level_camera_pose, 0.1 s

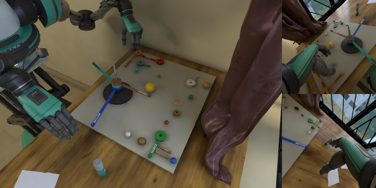R -248 470 317, 0 100 1, 86 0 -50, 96, tips 15 -12 123, 21 106 124, 4 106 125, -13 107 122, -28 104 102. L -58 486 754, -14 99 -11, -62 0 78, 54, tips 15 -12 125, 24 -81 125, 6 -81 125, -10 -40 66, -21 -39 60. Base. Camera 641, 0 74 68, 100 0 0
R438617329500600501586500450096t500500500i500500500m500500500r500500500l500500500 L486622439486599489438500578054t500500500i500500500m500500500r500500500l500500500 B500500500

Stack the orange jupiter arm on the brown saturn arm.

L487624446489599488426499567054m500501500l499500500
